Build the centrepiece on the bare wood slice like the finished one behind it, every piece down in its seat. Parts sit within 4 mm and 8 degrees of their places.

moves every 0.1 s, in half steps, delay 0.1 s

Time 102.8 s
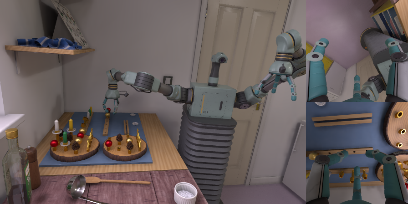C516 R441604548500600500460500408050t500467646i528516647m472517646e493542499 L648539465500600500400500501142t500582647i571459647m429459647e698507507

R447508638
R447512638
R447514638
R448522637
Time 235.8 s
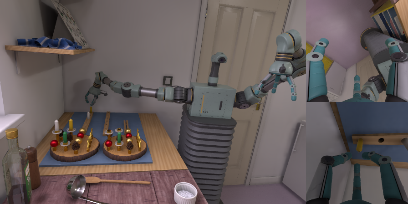C516 R383615617466593511460496409030t500477647i520511646m481511646e463572577 L648539465500600500400500501142t500582647i571459647m429459647e698507507

R504542500501502498500
R504556500
R503564499
R503560499
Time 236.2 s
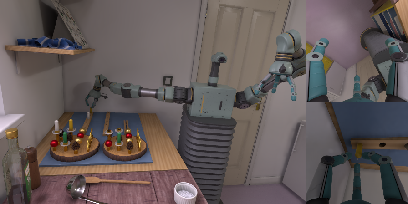C516 R383622617466593511459496409030t500477647i520511646m481511646e463573575 L648539465500600500400500501142t500582647i571459647m429459647e698507507

R502546501
R504530502
hold
R504506502
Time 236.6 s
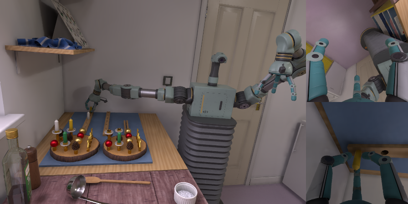C516 R383629617467594511459496409030t500477647i520511646m481511646e463575574 L648539465500600500400500501142t500582647i571459647m429459647e698507507

hold
hold
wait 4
R504496502
hold
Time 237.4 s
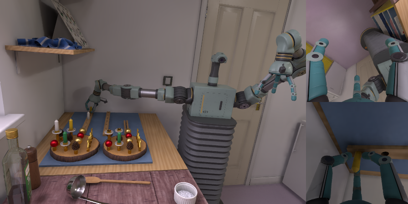C516 R383630617467594511459497409030t500477647i520511646m481511646e463575574 L648539465500600500400500501142t500582647i571459647m429459647e698507507

R504496502
hold
hold
Rt500503500i498499500m502499500
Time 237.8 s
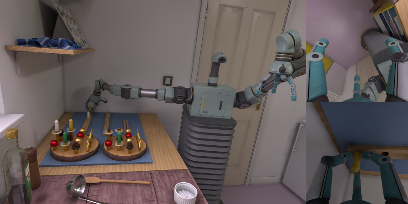C516 R383630617467594511459497409030t500477647i520511646m481511646e463575574 L648539465500600500400500501142t500582647i571459647m429459647e698507507

Rt500505500i497498500m504498500
Rt500505500i497498500
Rt500505500i496498500m504498500
Rt500505500m504498500
Rt500505500i496498500m504498500
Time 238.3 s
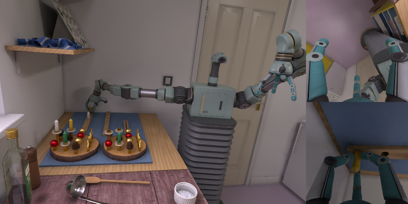C516 R383630617467594511459497409020t500483647i517509646m484509646e463575574 L648539465500600500400500501142t500582647i571459647m429459647e698507507

Rt500505500i496498500m504497500
Rt500503498i496498498m504497498
Rt500510494i487492492m513492492
Rt500517490i479488486m521487485
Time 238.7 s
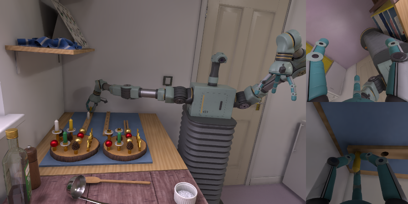C516 R384630617467594512459497409016t500486647i515509647m486508647e463575573 L648539465500600500400500501142t500582647i571459647m429459647e698507507

Rt500518489i478487484m522487484
R502488501t500518490i478487485m521487485
R502478501
R503460499
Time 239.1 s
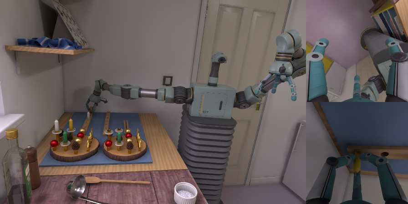C516 R384630617467594511459497409012t500487646i514508645m488507645e463575574 L648539465500600500400500501142t500582647i571459647m429459647e698507507

R506446496
R515426481
R530416461
R551414435e508386374
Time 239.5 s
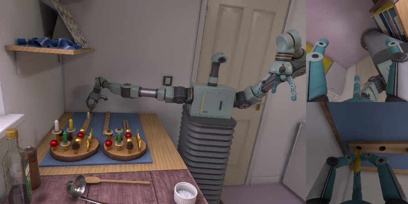C516 R384623616467594512459497409012t500487646i513508645m488507645e462572572 L648539465500600500400500501142t500582647i571459647m429459647e698507507

R568420416e518378361
R579434402500500496500e532388359
R583444392e542402366
R584452391499500493500
